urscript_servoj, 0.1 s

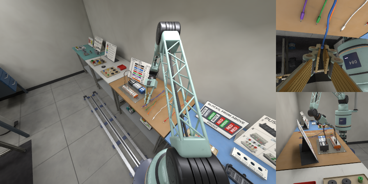R joints 19 61 93 14 78 28, 602 -114 123, -64 48 -59, -72 -63 27, 8. Torso joints 228. Base. Head -20 44. Camera 57 182 861, 67 -25 -70, -34 -94 0
servoj([0.3369, 1.0703, 1.6204, 0.2478, 1.3690, 0.4823])
rq_move(243)
set_torso([0.228])
set_base([0.000, 0.000, 0.0000])
set_head([-0.3507, 0.7693])

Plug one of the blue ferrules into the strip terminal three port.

servoj([0.2016, 0.9858, 1.7155, 0.1224, 1.3248, 0.6531])
rq_move(255)
